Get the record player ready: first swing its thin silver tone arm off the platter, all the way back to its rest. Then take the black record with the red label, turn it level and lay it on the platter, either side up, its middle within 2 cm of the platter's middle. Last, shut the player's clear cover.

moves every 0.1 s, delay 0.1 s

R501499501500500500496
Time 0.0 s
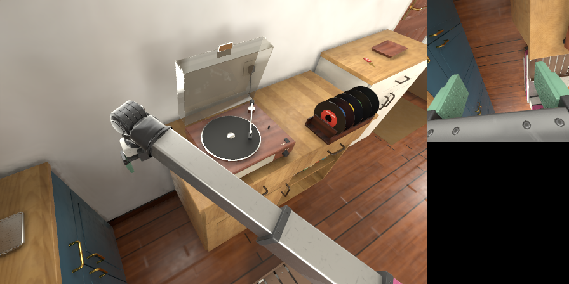C550 R447643355500600500587500549094e467602343

R509500505500502500500
R520502511500504500493
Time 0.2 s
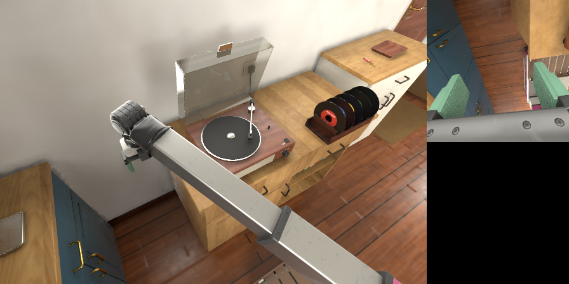C550 R447643355500600500587500549090e467602343

R534504518500507500500
R544505523500509500493
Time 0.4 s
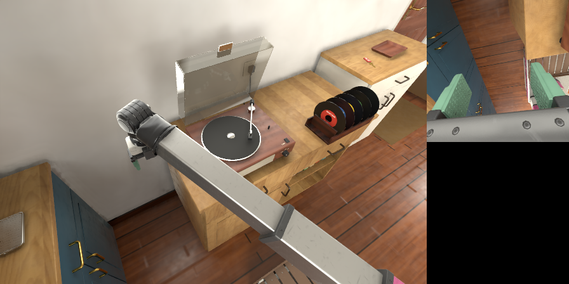C550 R452643358500600500589500546084e471603345

R549506526500510500500
R550507527500510500494
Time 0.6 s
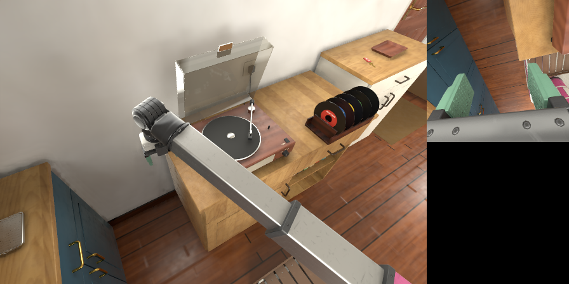C550 R461645363500600500592500539077e479604348

R550507526500510500500
R550507526500510500494
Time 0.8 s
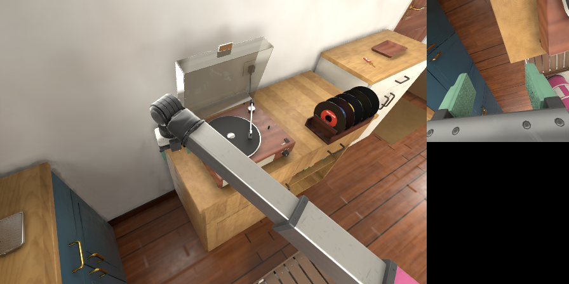C550 R471647368500600500594500533071e488605353

R550506527500510500500
R550507527500510500494
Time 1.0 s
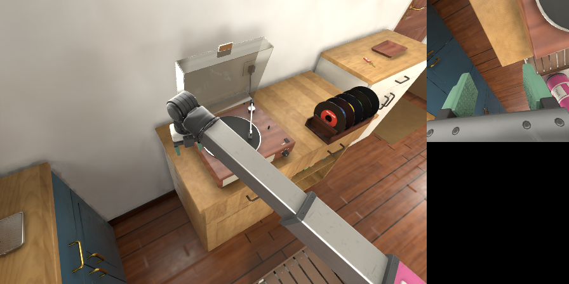C550 R481648373499600500597501526065e498607357

R550507527500510500500
R550507526500511499497
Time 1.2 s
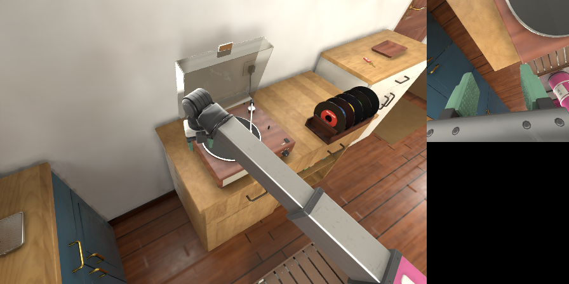C550 R491650379499600500598501519059e507609362

R549507526500511499500
R549507526500510500500
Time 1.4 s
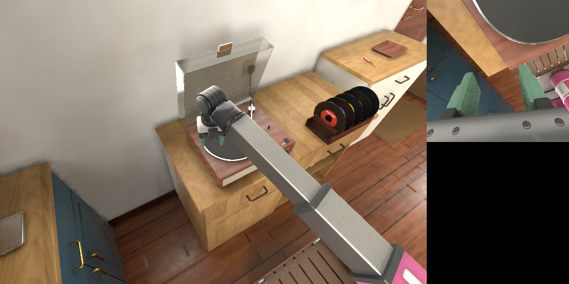C550 R501651384500600500599500511056e517610366

R550507527500510500500
R550507527500510500500
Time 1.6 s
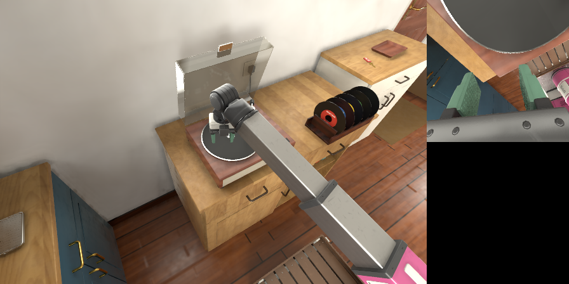C550 R511653389499600500600501504056e526612371

R549507526500510499500
R548507526500510499500
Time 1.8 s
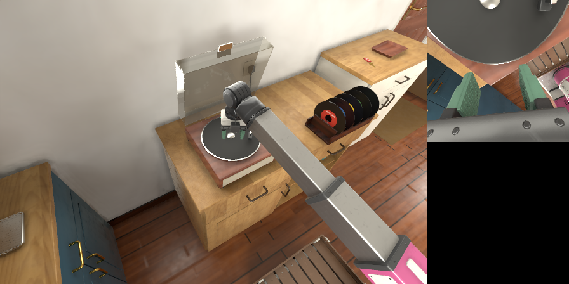C550 R522655395499600500600501497056e535613376

R542506523500509499500
R533504518500507500500
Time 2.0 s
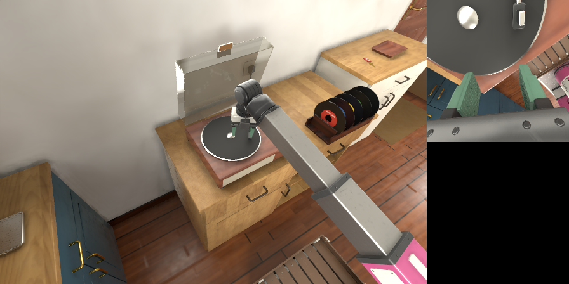C550 R531656400500600499599500490056e544615380

R519502510
R508501504
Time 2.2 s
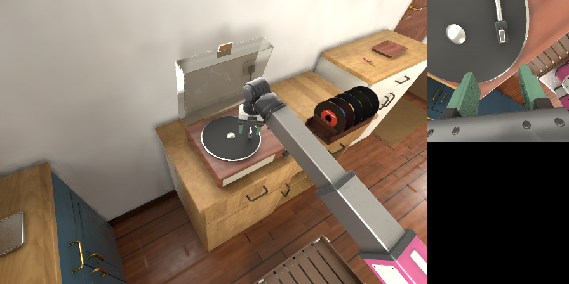C550 R537657403500600499599500486056e550616383

R501500501
hold
